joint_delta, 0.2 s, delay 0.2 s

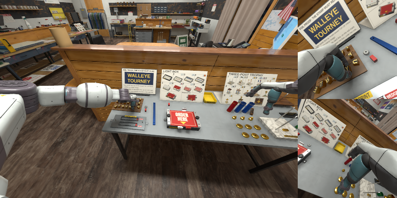R joints 25 73 -1 106 67 -72 17, 620 -559 292, 0 0 -100, 100 0 0, 119, tips 21 -14 152, 30 130 154, 6 130 155. L joints 90 48 -107 99 39 -49 75, 736 221 34, 0 0 -100, -100 1 0, 7, tips 21 -39 153, 24 -78 155, 9 -54 90. Torso joints 551. Base. Head 7 42. Camera 135 10 688, 74 9 -67, 12 -99 0

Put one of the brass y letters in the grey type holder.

R499500501500500500500500t500500500i500500500m500500500 L514511508519517485488493t501486496i502513496m500500494 B500500500
